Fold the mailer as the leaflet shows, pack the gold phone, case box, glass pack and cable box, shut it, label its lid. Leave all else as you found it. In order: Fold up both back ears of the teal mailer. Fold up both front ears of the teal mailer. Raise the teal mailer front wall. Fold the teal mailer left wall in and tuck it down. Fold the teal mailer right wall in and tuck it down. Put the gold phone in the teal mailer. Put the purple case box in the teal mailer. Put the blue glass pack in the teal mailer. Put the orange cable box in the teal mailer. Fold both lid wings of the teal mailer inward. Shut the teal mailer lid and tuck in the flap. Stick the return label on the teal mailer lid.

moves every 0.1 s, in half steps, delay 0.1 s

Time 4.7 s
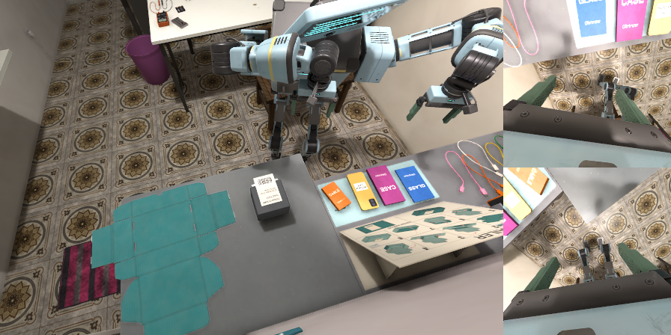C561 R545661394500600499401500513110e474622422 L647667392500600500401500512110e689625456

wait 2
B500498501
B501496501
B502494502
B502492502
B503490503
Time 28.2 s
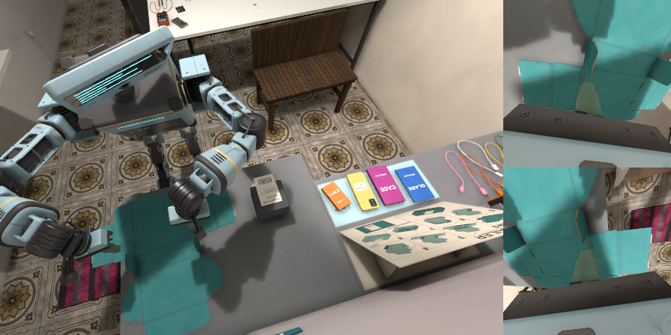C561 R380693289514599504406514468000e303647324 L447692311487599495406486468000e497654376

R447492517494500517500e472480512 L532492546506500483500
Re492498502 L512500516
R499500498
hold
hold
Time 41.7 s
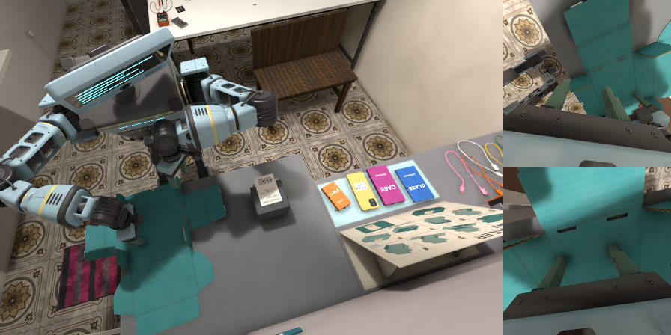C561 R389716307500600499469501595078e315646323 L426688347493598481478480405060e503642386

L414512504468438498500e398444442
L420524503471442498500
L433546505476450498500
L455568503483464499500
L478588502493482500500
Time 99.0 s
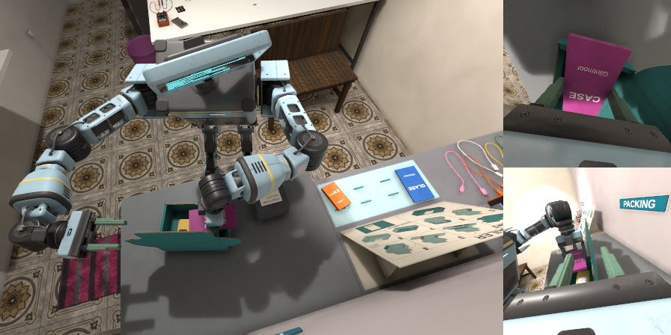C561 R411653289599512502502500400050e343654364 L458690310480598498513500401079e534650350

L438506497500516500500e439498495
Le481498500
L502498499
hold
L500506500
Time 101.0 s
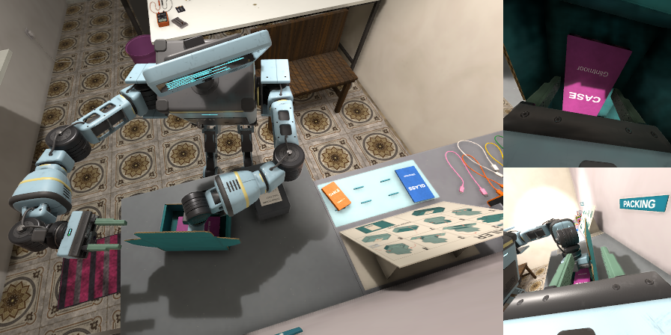C561 R411653289599512502502500400050e343654364 L444711308479598500501500400095e522661347

L502416503
L509412504
L540428504500490500510
L589454505500472500500e584472516
L624474505500460500500e619480527
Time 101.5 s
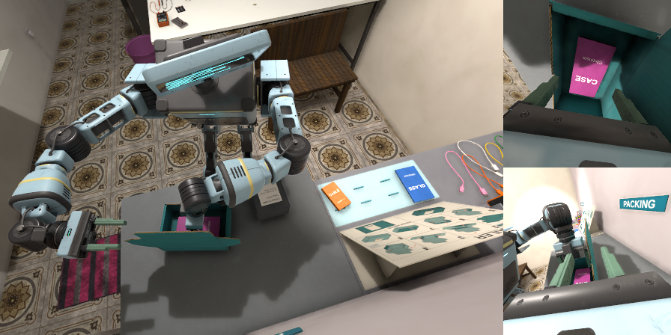C561 R410653289599512502502500400050e343654364 L454690310479598498510500401105e530650349

L636484505500458500500e621490535
L637490507500458500500e616498543
L636492510502458499500e612502552
L636494514502462499500e605502559
L635496520500464500500e600506566
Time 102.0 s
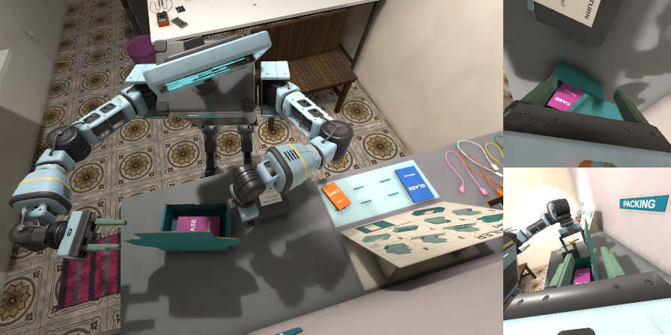C561 R411653289599512502502500400050e343654364 L487687312481598490544500410105e556649358

L634498525500466500500e591508571
L633498528502468499500e586510579
L632500531502468499500
L632500531500470500500
L633502533500470500500
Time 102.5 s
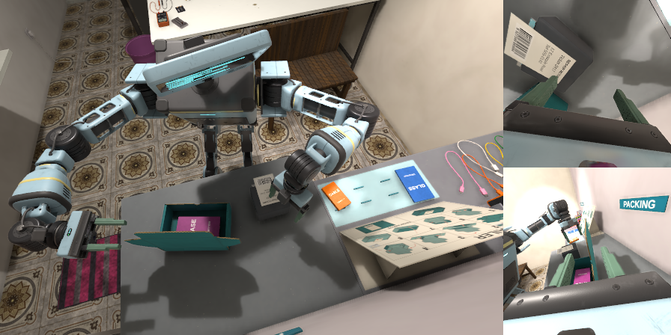C561 R411653289599512502502500400050e343654364 L524687320485598485570500429105e581651379

L632502534502468499500
L632502534502468499500
L633500533500468500500
L634502534500470500500
L634502534501470497500
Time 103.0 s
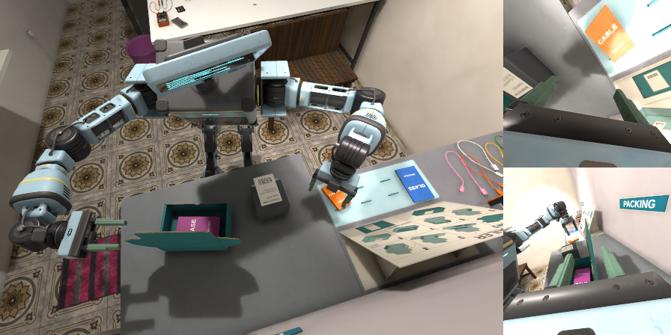C561 R411653289599512502502500400050e343654364 L560687329489598481588500452105e595658403

L632500534501468497500
L632500534500468500500
L632502534500470500500
L633504535501468497500
L633506535501468497500
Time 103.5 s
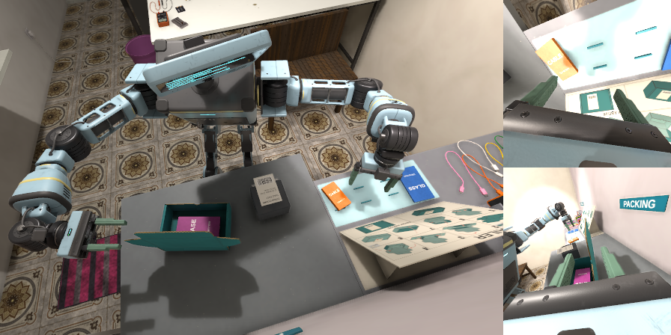C561 R411653289599512502502500400050e343654364 L596688339495598480598500480105e599662420

L632508534500468500500
L632514534500470500500
L633518533499470498500
L632522534501468497500
L632520534501468497500
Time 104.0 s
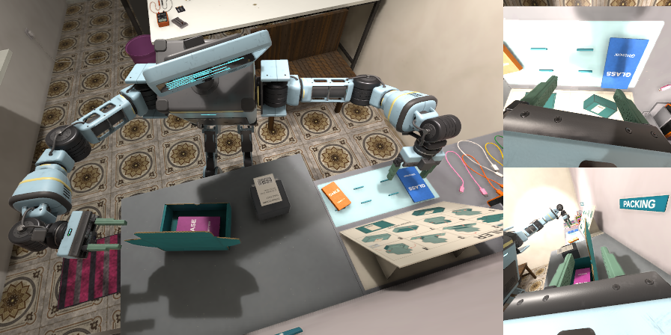C561 R411653289599512502502500400050e343654364 L632692349502598479600500509105e600663426

L600516524499476498500
L547508509499488498500
hold
hold
hold
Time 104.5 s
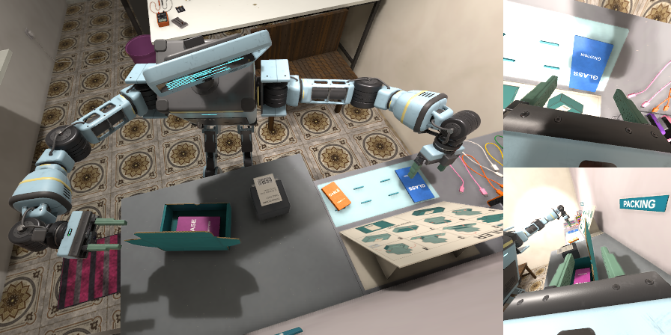C561 R411653289599512502502500400050e343654364 L649694354505598480597500524105e600662422

hold
hold
L501502497
hold
L499502498
hold
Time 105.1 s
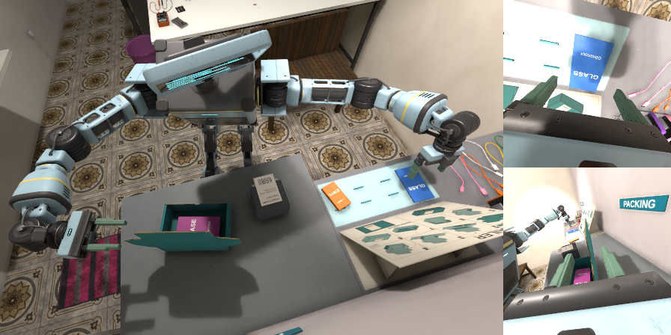C561 R411653289599512502502500400050e343654364 L649695353505598480597500524105e600662421

hold
L501534497500500500497
L502568496
L502582496
L502576499500500500497
L500552500
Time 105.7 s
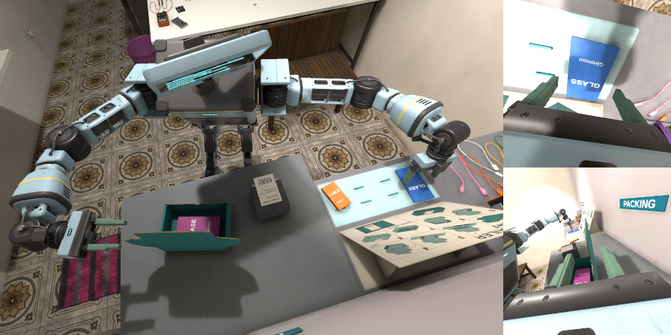C561 R411653289599512502502500400050e343654364 L649706353506598480597499524102e600664424

L500526500500500500497
hold
L500502500500500500497
hold
L500500500500500500497
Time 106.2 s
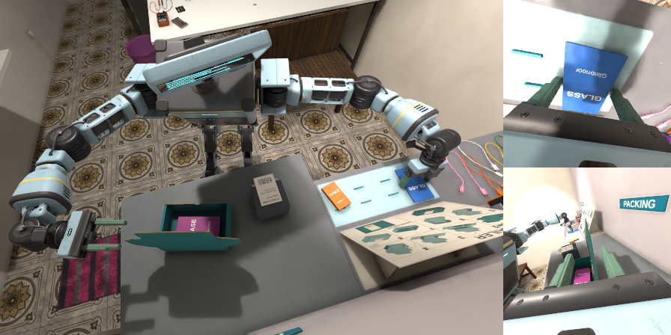C561 R411653289599512502502500400050e343654364 L650714353506598480597499524093e600664424

hold
L500500500500500500497
hold
L500500500500500500497
hold
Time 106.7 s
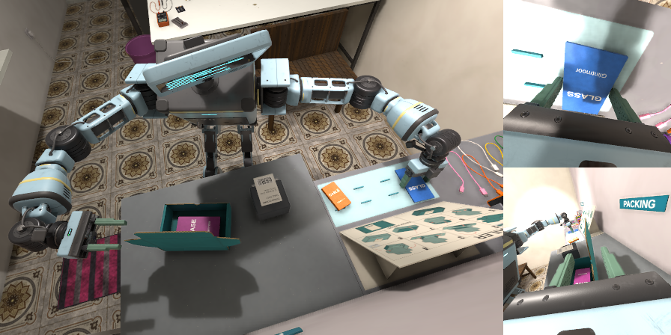C561 R411653289599512502502500400050e343654364 L649714353506598480597499524087e600664424

L500500500500500500497
hold
L500500500500500500497
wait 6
L501498502
hold
hold
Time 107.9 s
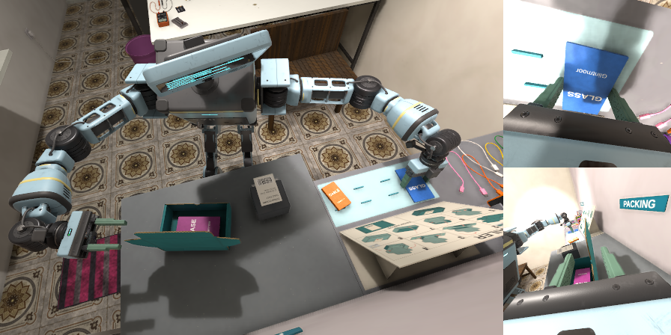C561 R411653289599512502502500400050e343654364 L650714353506598480597499524082e600664424

hold
L500452500
L497406499
L482392497
L460402491500504500500
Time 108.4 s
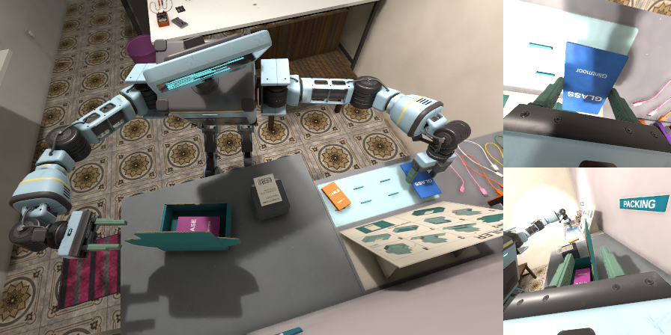C561 R411653289599512502502500400050e343654364 L649701353505598480597500524082e600663423

L425426479500518500500
L393454473500532500500
L377480469500536500500
L371496467501534502500
L370502465501532502500
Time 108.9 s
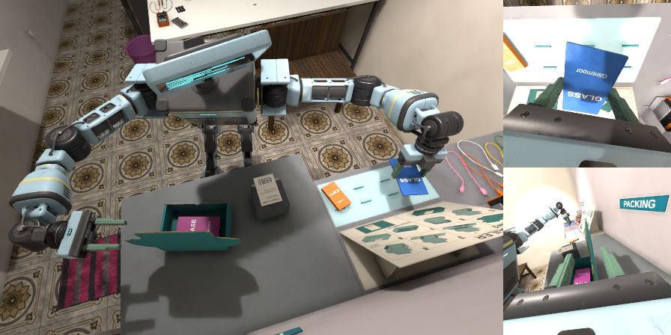C561 R411653289599512502502500400050e343654364 L624686346502598479600499501082e600662424

L368504466501532502500
L368504466501534502500
L368504466499534503500
L368504466499534503500
L370502465501532502500
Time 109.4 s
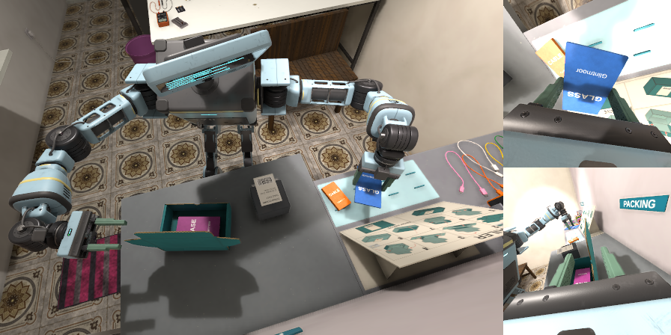C561 R411653289599512502502500400050e343654364 L585687336494598480595499468082e599663417

L370502465501532502500
L369502468501534502500
L372500469501532502500
L371500467500532500500
L371500467498532501500
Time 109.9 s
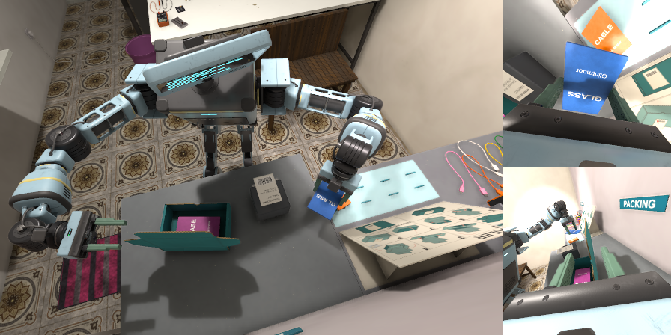C561 R411653289599512502502500400050e343654364 L554687328489598483582499443082e595664400

L373500466499532503500e462462427
L374500468501532502500e452450426
L369498468500534500500e439470417
L369502468500534500500e432490417
L372502469498532501500
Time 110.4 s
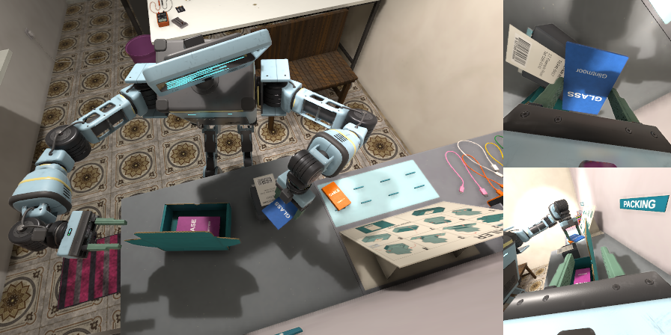C561 R411653289599512502502500400050e343654364 L519687319484598488561500421082e581658378

L373502473498532501500
L376504478500530500500
L383506483500530500500
L390506486498528501500
L393508492498526501500
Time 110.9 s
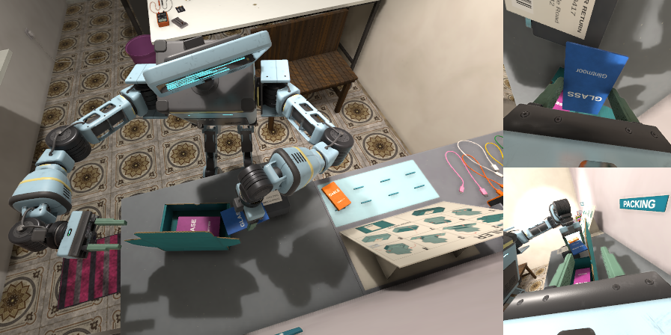C561 R411653289599512502502500400050e343654364 L485688312481598493535500406082e558657358

L392510494500526500500e411494464
L392510494500528500500e407494469
L391508493499528503500e406496474
L392512494501526502500
L399508495500524500500
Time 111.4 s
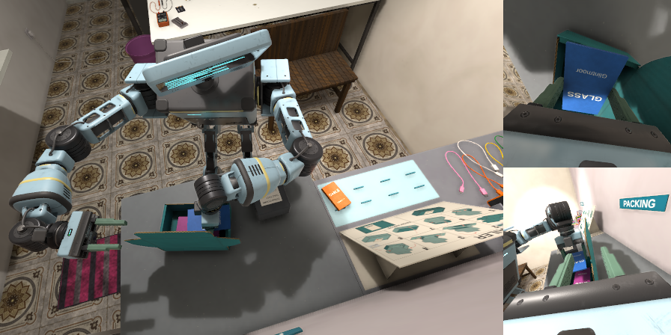C561 R411653289599512502502500400050e343654364 L456691310479598498510500401082e534656349

L438504497498516501500
hold
L502500499498500501500
hold
L500508500
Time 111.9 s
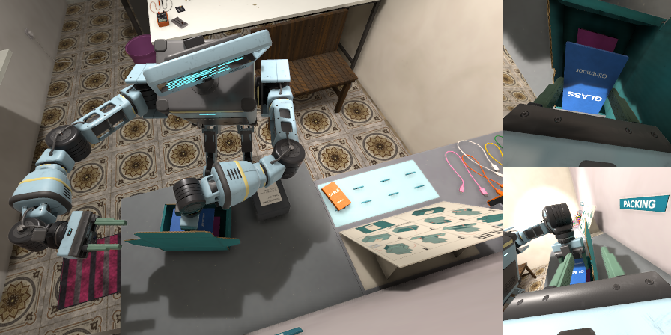C561 R411653289599512502502500400050e343654364 L445692309479598499501500400082e520656347

L501546497
L501584495
L501580495
L500552500
L500524500
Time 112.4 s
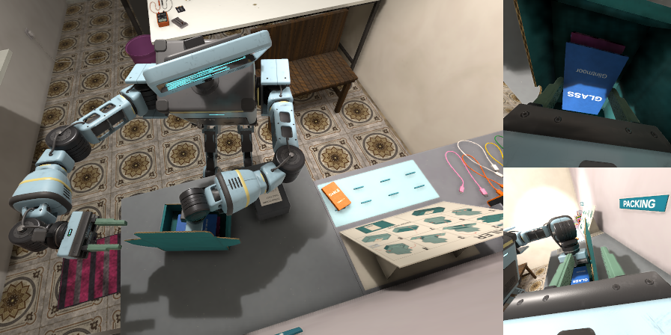C561 R411653288599512502502500400050e343654364 L445706308479598499501500400082e521663347

L500508500
hold
hold
L500498500500500500516
hold
hold
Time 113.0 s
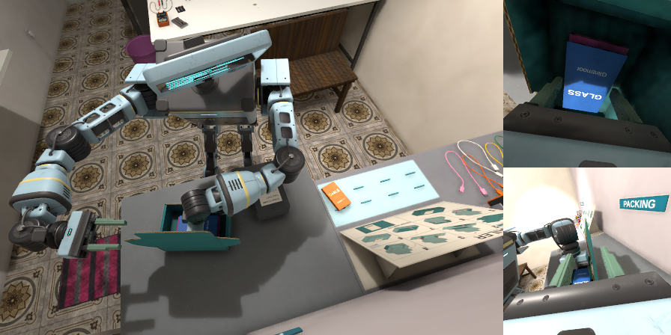C561 R411653289599512502502500400050e343654364 L445708308479598499501500400098e522665347

hold
L501482502
L501452502
L504430502
L509424504
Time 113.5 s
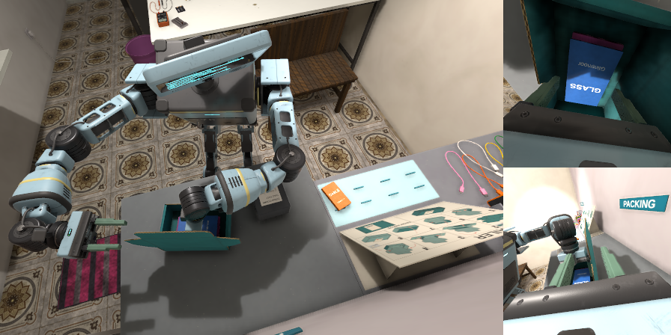C561 R411653289599512502502500400050e343654364 L445702309479598499501499400098e522662347

L538436505500490500481
L586458505500472500500
L622476506500462500500
L634486506501460502500
L632490508503460501500
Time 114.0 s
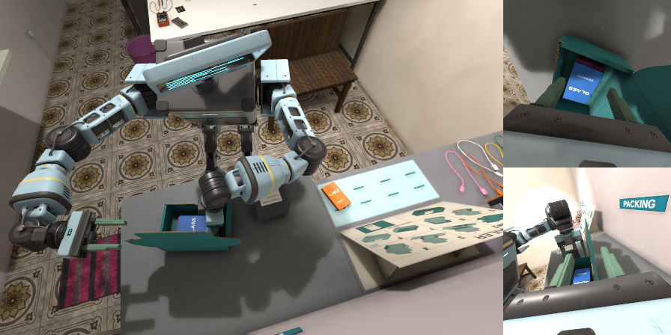C561 R411653289599512502502500400050e343654364 L465689310480598494522499402079e536656349

L633492512502460499500e606498546
L631494517502454499500e603496555
L632496522500446500500e602502565
L630496527500438500500e593500570
L629502533502432499500e588504578
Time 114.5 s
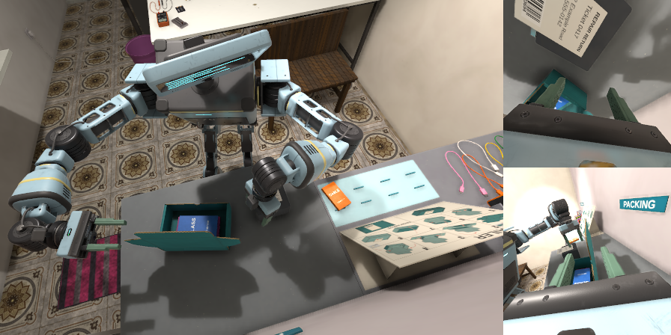C561 R411653289599512502502500400050e343654364 L501687315483598486562500422079e566656364

L627502538500428500500e582504584
L628504543500428500500e574506589
L629504545500428500500
L628506543502428499500
L628510543502426499500
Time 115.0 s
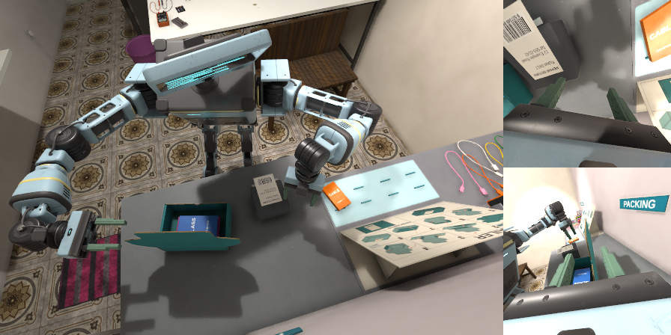C561 R411653289599512502502500400050e343654364 L536688327495598479598500479079e588658387

L628516543500426500500
L626524544500428500500
L624530545500428500500
L595528534500444500500
L545514517502472499500
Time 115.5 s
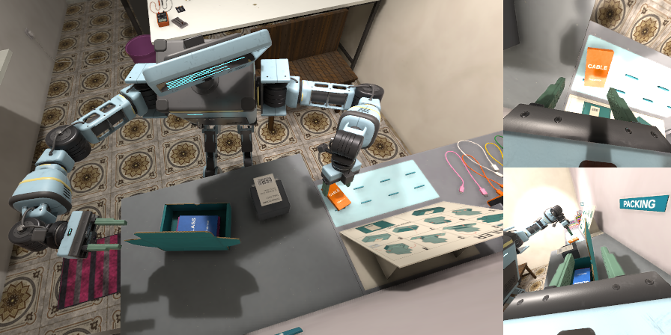C561 R411653289599512502502500400050e343654364 L570694339509598481589500545079e598662412

hold
hold
hold
hold
L500528500500500500497
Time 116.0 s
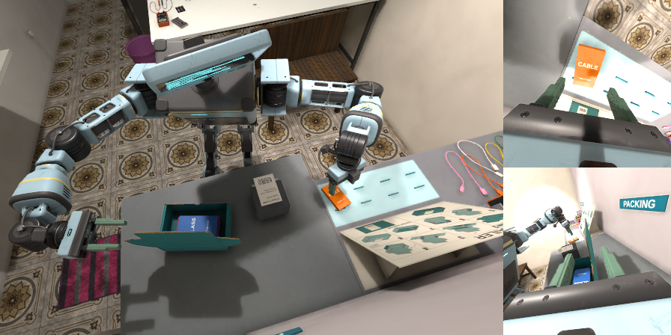C561 R411653289599512502502500400050e343654364 L573695340511598483586499551079e599662416

L500558500
L500570500
L498564501498500501497
L498552501
L500534500500500500497
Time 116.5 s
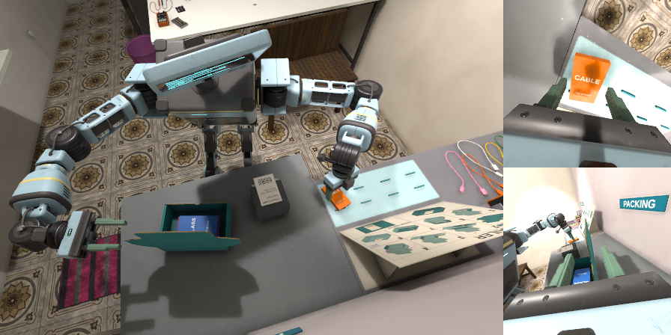C561 R411653289599512502502500400050e343654364 L573710340511598482586500551073e599664418

L500516500
L500506500500500500497
hold
L500500500500500500497
hold
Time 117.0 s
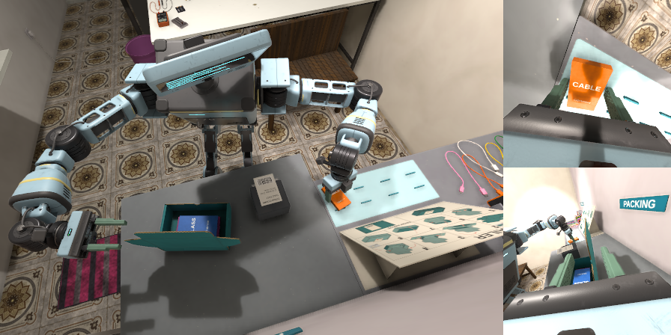C561 R411653289599512502502500400050e343654364 L573713340511598482586500551064e599665419

L500500500500500500497
hold
L500500500500500500497
hold
L500500500500500500497
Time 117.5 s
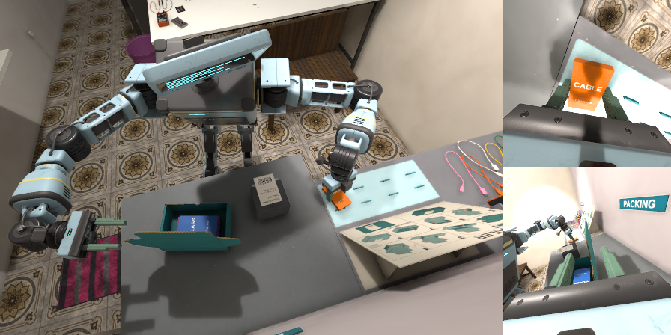C561 R411653289599512502502500400050e343654364 L573713340511598482586500551057e599665419

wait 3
L500452500
L497406499
L483392494500502500500
L465404488500508500500
L446430479502530499500
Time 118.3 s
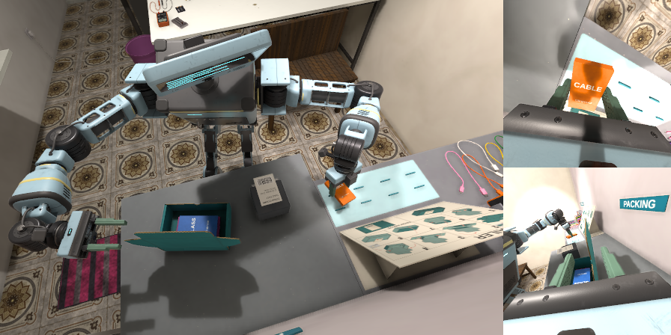C561 R411653289599512502502500400050e343654364 L571697340511598482586500551057e599663415

L431460474502552499500
L416482468500560500500
L405494466500562500500
L398500465500564500500
L397502463500564500500
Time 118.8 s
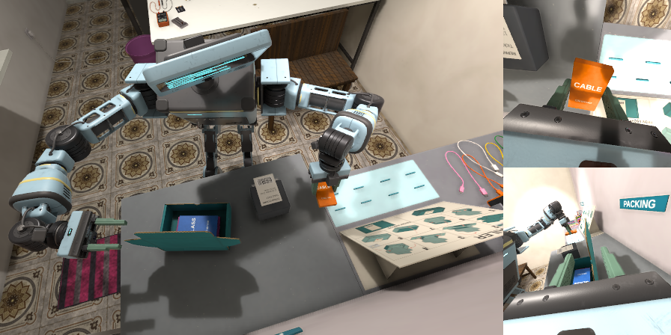C561 R411653289599512502502500400050e343654364 L552686332502598480600499509057e594662399

L397502463500562500500
L397502463500562500500
L396502466500562500500e457462439
L396502466500562500500e452458442
L399498467498562501500e441484435
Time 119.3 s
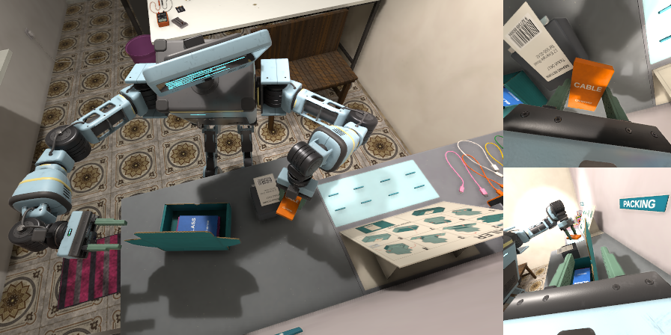C561 R411653289599512502502500400050e343654364 L523687322491598482587499450057e582659379

L397504468501562502500e436496436
L397502471500560500500e431498439
L397502475498556501500e426500442
L394506482500546500500e422502446
L391506485500534500500e415494451
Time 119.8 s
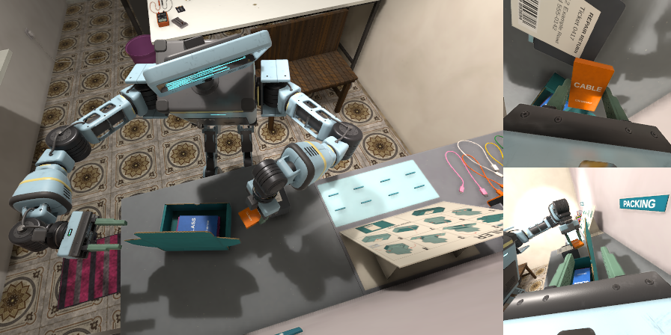C561 R411653289599512502502500400050e343654364 L495687314482598490546500411057e564657362

L389510489498528501500
L390510491498528501500
L391510493500528500500
L389508494500528500500
L390510495498526501500
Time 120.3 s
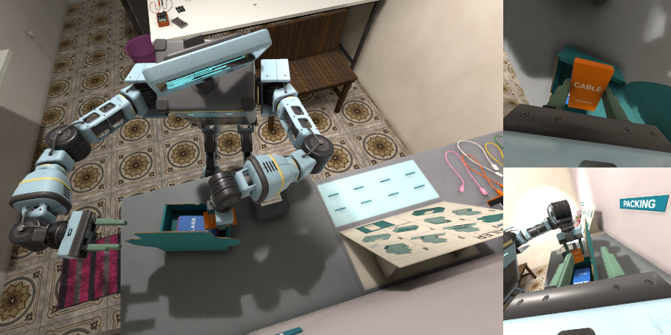C561 R411653289599512502502500400050e343654364 L465690310480598496518500402057e539656350

L397510496498524501500
L436506498500516500500
L478502499
hold
hold
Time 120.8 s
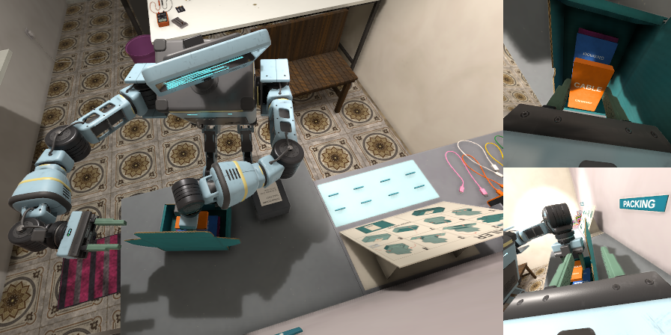C561 R411653289599512502502500400050e343654364 L444692309480598500500500400057e520656347

hold
hold
L501542497
L501582495
L501576495
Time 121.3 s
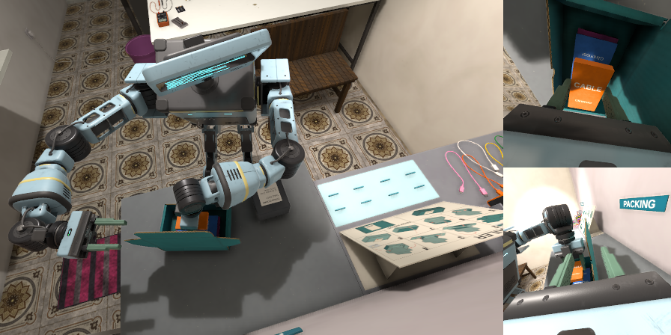C561 R411653289599512502502500400050e343653364 L445695309479598500501500400057e520658347

L501544497
L500518500
hold
L500500500
hold
R503500501 L500500500500500500516
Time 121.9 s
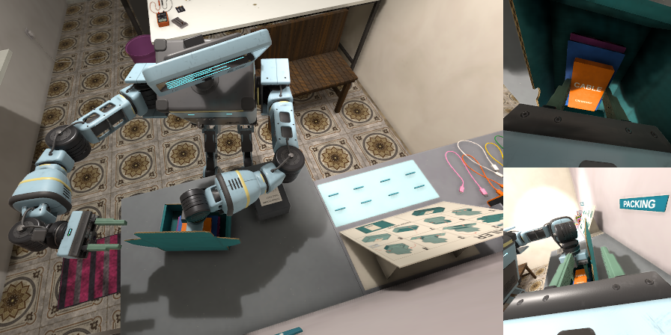C561 R411653289599512502502500400050e343653364 L445706308479598500501500400057e521664347

R514500501
R528500500 L500492500
R534500498503502501500 L501456502
R535500500 L508418505
R535498500 L535416507
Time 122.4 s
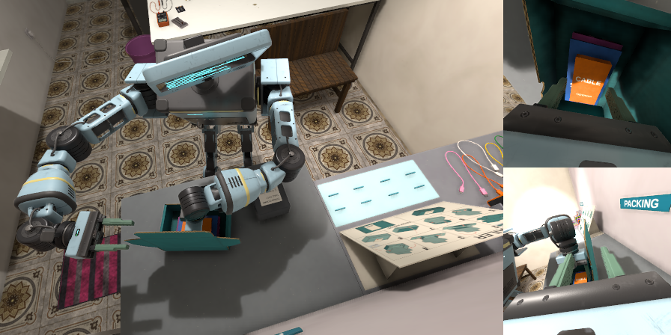C561 R417653288599512501501501400050e344653363 L445700309479598500501500400073e521662347

R535500500 L566440510
R537502499 L591464509
R532500499502500499460 L601478510
R519500500502500499460 L605482508
R507500500500500500464 L600480501500500500463
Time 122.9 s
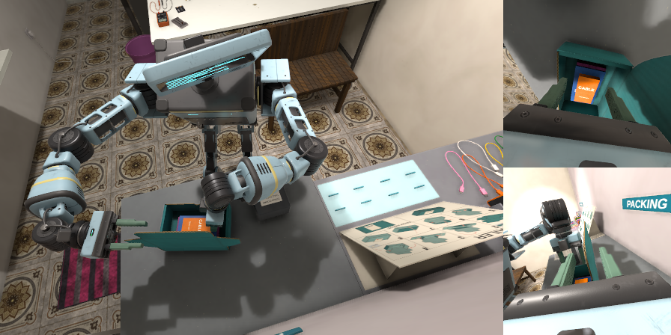C561 R426653289599512501501502400031e347653361 L469687311479598499501500400073e542656351

L584462481500500507500
L564444459502500515500
L540434442502500520500
L519430430502500522500
L508430428502500522500
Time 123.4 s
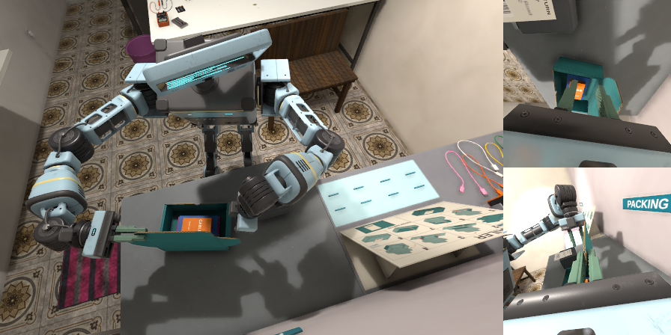C561 R426653289599512501501501400008e347653361 L484674302467594500501500400036e549654354

L505436430502500522488
L496472451499500514500
L484516477499500505500
L477540493
L478544499
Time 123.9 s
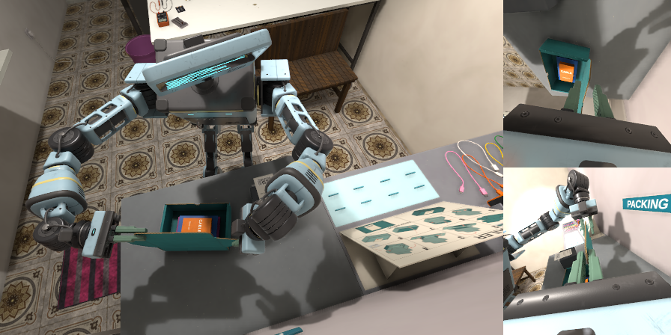C561 R426653289599512501501501400008e347653361 L483667289454589501500501400024e539649351

L487528501
L496510500
hold
L500500500500500500485
hold
